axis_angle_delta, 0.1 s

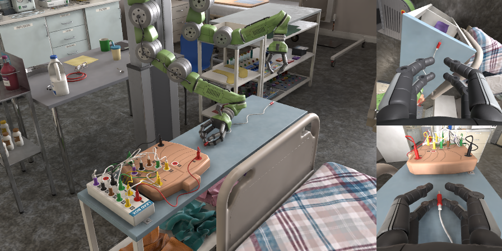R 498 -264 26, 6 -94 -34, -100 -7 0, 22, tips 18 -19 147, 18 19 146, -18 12 145, -18 -11 144. L 487 286 169, 14 -31 -94, 91 42 0, 17, tips 18 16 146, 18 -17 147, -18 -16 147, -18 17 146. Base. Camera 1399 -1324 855, -61 64 -48, 74 68 -3

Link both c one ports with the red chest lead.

right position: 0.0 0.3 2.5; rotation: 0.96 -0.13 -0.24 4.2; gripper: 2.2; thumb: 0.0 0.0 0.0; index: 0.0 0.0 0.0; middle: -0.3 -1.5 -0.7; ring: 0.0 1.4 -0.6
left position: 0.1 -0.3 -1.1; rotation: 0.95 0.21 -0.23 8.7; gripper: 3.2; thumb: 0.0 1.0 0.0; index: 0.0 -0.9 0.0; middle: 0.0 -0.9 0.0; ring: 0.0 0.9 0.0
base: 0.0 0.0 0.0
